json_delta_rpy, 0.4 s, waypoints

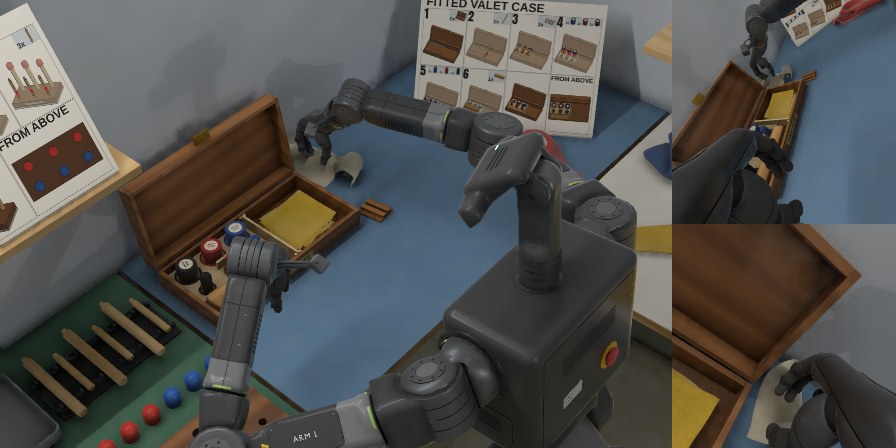R 748 -242 85, 2 0 -100, 100 -4 2, 32, tips 15 24 124, 24 70 125, 6 70 125, -10 40 66, -21 39 60. L 439 167 193, 0 0 -100, -64 77 0, 33, tips 15 -23 125, 24 -70 125, 6 -71 125, -10 -40 66, -22 -39 60. Base. Camera -484 926 1496, 51 -51 -69, -73 -68 -5

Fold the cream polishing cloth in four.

{"right": {"position": {"x": 6.5, "y": -13.4, "z": -38.4}, "rotation": {"roll": -0.2, "pitch": -0.8, "yaw": -0.8}, "thumb": {"thumb_x": 0.1, "thumb_y": -0.2, "thumb_z": 0.0}, "index": {"index_x": 0.0, "index_y": 0.1, "index_z": 0.0}, "middle": {"middle_x": 0.0, "middle_y": 0.1, "middle_z": 0.0}, "little": {"little_x": 0.5, "little_y": 0.1, "little_z": -0.4}}, "left": {"position": {"x": -0.1, "y": -0.1, "z": 0.1}, "thumb": {"thumb_x": 0.0, "thumb_y": -0.1, "thumb_z": 0.0}, "index": {"index_x": -0.4, "index_y": -0.5, "index_z": -0.3}, "middle": {"middle_x": -0.1, "middle_y": -0.5, "middle_z": -0.3}, "ring": {"ring_x": 0.0, "ring_y": 0.1, "ring_z": 0.0}, "little": {"little_x": 0.0, "little_y": -0.2, "little_z": -0.3}}}
